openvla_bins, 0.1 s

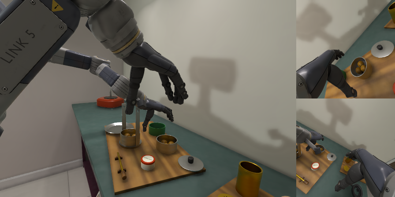R 11 10 330, 3 92 40, 86 -23 45, 96, tips 15 -12 123, 21 106 124, 4 106 125, -13 107 122, -28 104 102. L 46 116 629, 14 90 42, -90 29 -31, 96, tips 15 20 119, 21 -114 119, 4 -115 121, -13 -115 117, -27 -109 99. Base. Camera 360, 2 -98 -18

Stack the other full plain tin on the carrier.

128 128 128 128 128 128 255 128 128 128 128 128 128 128 128 128 128 128 128 128 128 128 137 135 130 126 130 130 255 128 128 128 128 128 128 128 128 128 128 128 128 128 128 128 128 128 128
